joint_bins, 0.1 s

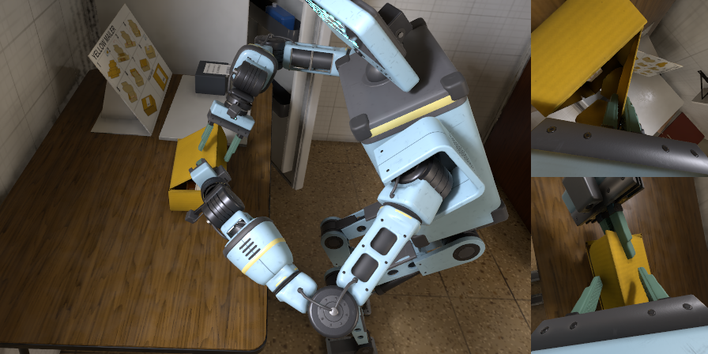R joints 121 18 -77 104 68 -79 -10, 540 48 886, 38 36 -85, 91 3 42, 64. L joints 76 45 -42 108 104 -39 80, 565 93 872, 33 -92 -21, 56 1 83, 8. Torso joints 278. Base. Camera 447 940 1577, -4 -76 -65, -100 -2 8

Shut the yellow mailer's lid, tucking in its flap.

128 128 128 128 128 128 128 148 128 128 128 128 128 128 128 0 128 128 128 128
